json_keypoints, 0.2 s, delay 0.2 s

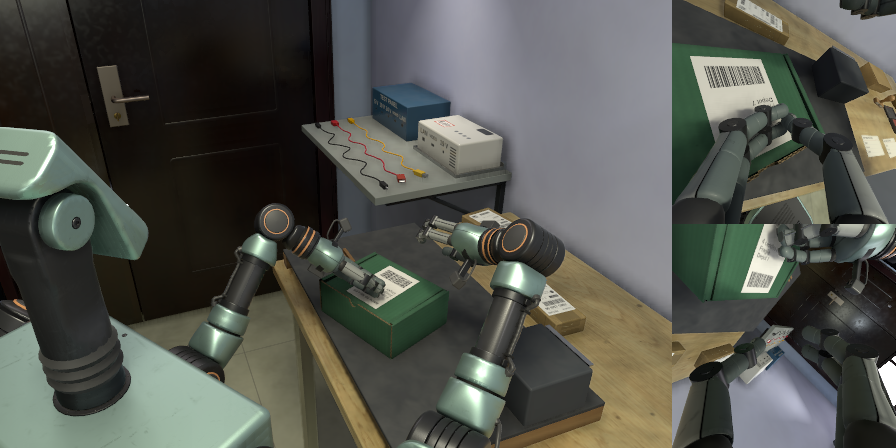R 699 -42 256, 40 82 -41, -46 57 68, 40, tips 0 -29 146, 12 28 147, -12 28 146. L 641 57 153, 40 -72 -57, -58 -68 45, 0, tips 0 6 145, 12 -3 146, -12 -3 146. Base. Camera -116 -427 772, 70 53 -47, 59 -80 -3
{"right": {"points": [651.5, -139.9, 305.3, 713.0, -58.5, 235.4, 685.3, -24.6, 276.2], "thumb": [0.0, -29.1, 145.7], "index": [11.5, 27.9, 146.8], "middle": [-11.5, 27.8, 146.4]}, "left": {"points": [592.9, 143.1, 222.0, 634.8, 50.4, 157.5, 646.4, 64.0, 148.6], "thumb": [0.0, 5.6, 144.9], "index": [11.5, -3.4, 146.0], "middle": [-11.5, -3.0, 146.0]}, "base": [0.0, 0.0, 0.000]}

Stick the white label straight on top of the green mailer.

{"right": {"points": [651.1, -138.2, 305.9, 712.7, -56.9, 235.8, 684.8, -22.8, 276.8], "thumb": [0.0, -29.3, 145.6], "index": [11.5, 28.4, 146.7], "middle": [-11.5, 27.7, 146.4]}, "left": {"points": [601.6, 187.1, 212.7, 643.6, 94.4, 148.3, 655.2, 108.0, 139.3], "thumb": [0.0, 3.2, 144.4], "index": [11.5, -1.9, 146.0], "middle": [-11.5, -2.1, 145.7]}, "base": [0.0, 0.1, 0.000]}
